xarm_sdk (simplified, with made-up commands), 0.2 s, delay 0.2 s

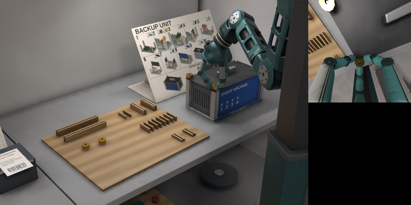R 423 81 144, 0 -1 -100, -45 -89 1, 24, tips 0 -21 151, 18 10 151, -17 10 151. Base. Camera -926 557 816, 87 -17 -46, -19 -98 -1
arm.set_servo_cartesian([423.2, 81.4, 143.7, 179.4, -0.2, -26.6])
arm.set_gripper_position(138)
arm.move_thumb(0.0, -20.7, 151.1)
arm.move_index(17.8, 10.3, 151.1)
arm.move_middle(-17.0, 9.8, 150.6)
base.move(0.0, 0.0, 0.0)

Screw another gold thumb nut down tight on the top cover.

arm.set_servo_cartesian([423.8, 81.3, 144.2, 180.0, -0.1, -19.0])
arm.set_gripper_position(28)
arm.move_thumb(0.0, -6.2, 144.2)
arm.move_index(-2.0, -1.2, 140.0)
arm.move_middle(1.1, -1.2, 139.9)
